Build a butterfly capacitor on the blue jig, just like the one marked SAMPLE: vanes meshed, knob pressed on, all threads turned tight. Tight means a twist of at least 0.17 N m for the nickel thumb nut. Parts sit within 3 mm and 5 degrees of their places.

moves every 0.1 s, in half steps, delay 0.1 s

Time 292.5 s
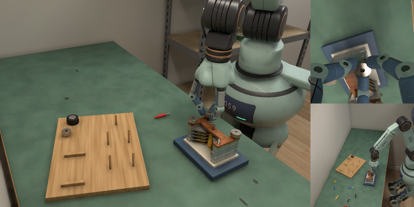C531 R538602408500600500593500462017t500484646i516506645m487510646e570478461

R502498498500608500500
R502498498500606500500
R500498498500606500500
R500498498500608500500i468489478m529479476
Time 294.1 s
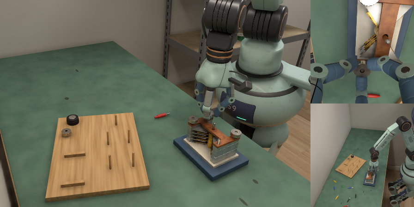C531 R539602407500600500400500496017t500484646i514508645m484508646e570478461

R498498502500556500500
R500498502500556500500i470488478m532480474
R500498502500556500500
R500498502500556500500
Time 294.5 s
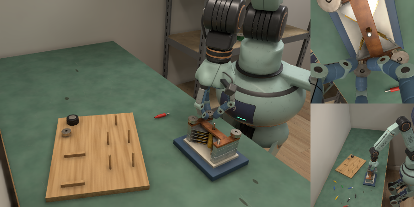C531 R538602407500600500408500538017t500485646i514508645m484508646e570478461

R500498502500556500500
R500498502500556500500
R500498502500556502500
R500498502500558502500
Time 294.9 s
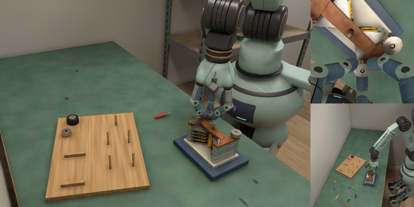C531 R538602407501600500432500573017t500485646i514507645m485509646e570478461

R500498502500558500500
R500496500500554500500t500525485i467491478m530476474
R500498500500542500500
R500498502500528500500i466494478m528473473
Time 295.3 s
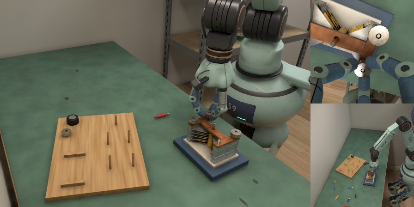C531 R538602407500600500467500594017t500485646i516505645m487512646e570478461

R500496502500522500500
R500500500500500500500i465495478
Ri465496478m527472473
hold
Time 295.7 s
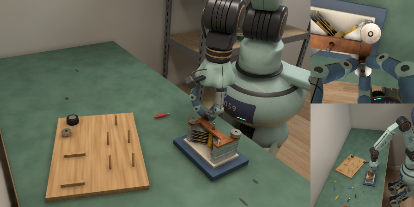C531 R538602407500600500479500598017t500485646i516505645m487512646e570478461

R500500500500500500500
Ri465496478m527472473
Rt500522487i468494480m527475475
R500498500t500511495i486496493m513489492
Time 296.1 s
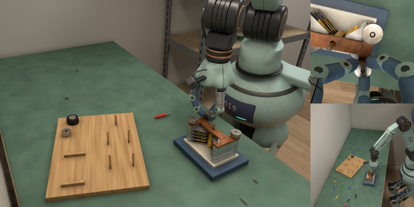C531 R538602407500600500476500597017t500485646i516505645m487511646e570478461

Rt500499500i501500500m500500501
R500496500t500497500i502501500m498501500
R500496500t500496500i503502500m496501500
R500484500t500490500i506506500m491503499
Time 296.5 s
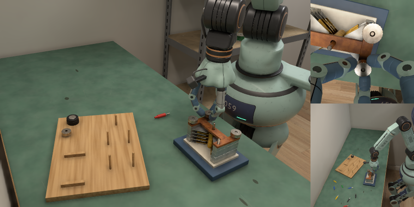C531 R538602407500600500477500597022t500482646i519506646m485513647e570478461

R500466500t500490500i507509500m490502499
R490460500500492500500t500493500i504506501m494501500
R472466501500478500500i501503501m497499501
R439478499500454500500
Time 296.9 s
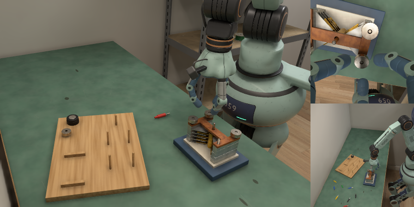C531 R537595407500600500472500596039t500473646i524513646m476515646e572476464

R406492495500428500500
R381500496500410500500
R367500496500402502500
R365500497500402502500
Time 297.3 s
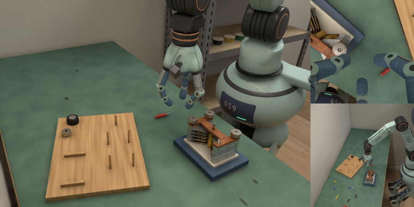C531 R515593407501600500425501566039t500473646i524513647m476514647e565480460

R363500495500398502500
R363502495498398502500
R361502496498398502500
R361510496498398502500
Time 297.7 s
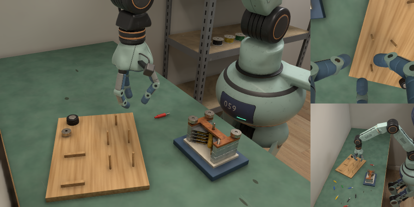C531 R485593407501600500400501496039t500473646i524513647m476514647e549490454

R365524495498400502500
R371544494500402502500
R375560495501404504500
R402558496499424504500
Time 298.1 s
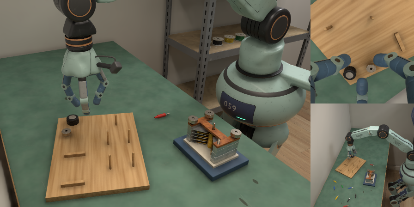C531 R455600407501600501431501428039t500473646i524513647m476514647e530509449

R438540497498452502500
R469522498498472502500
hold
hold
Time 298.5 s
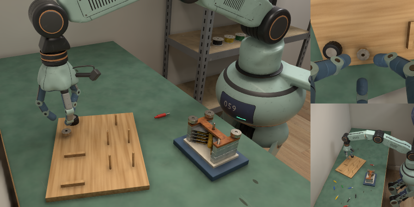C531 R443607407500600500458500409039t500473646i524513647m476514647e518527447

hold
hold
hold
R500510498
R500524498
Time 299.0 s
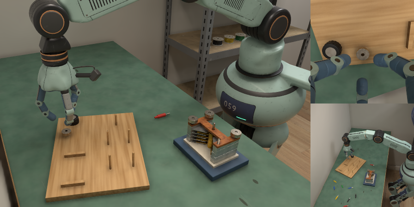C531 R443607406500600500457500410039t500473646i524513647m476514647e519527447

R500540498
R500550500
R500542500
R500530500
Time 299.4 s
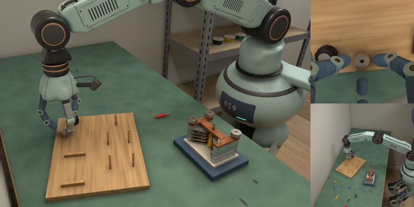C531 R443615406500600500457500410039t500473646i524513647m476514647e518530446

R500514500
hold
hold
hold
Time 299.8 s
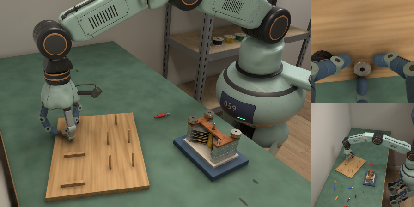C531 R443619406500600500457500410039t500473646i524513647m476514647e517532446

Rt500504500i496498500m505497500
hold
Rt500504500i495498500
Rt500504501i495498500m505497500
Rt500504500i496497500m505497500
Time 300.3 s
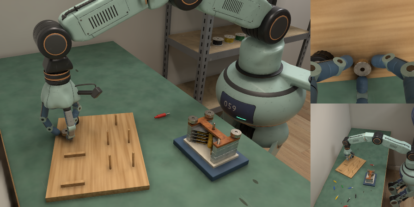C531 R443619406500600500457500410030t500476646i520512647m480511647e517532446

Rt500505500i496497500m505497500
Rt500505500i496497500m505497500
Rt500505500i498499500m503499500
Rt500504498i494497497m507496497
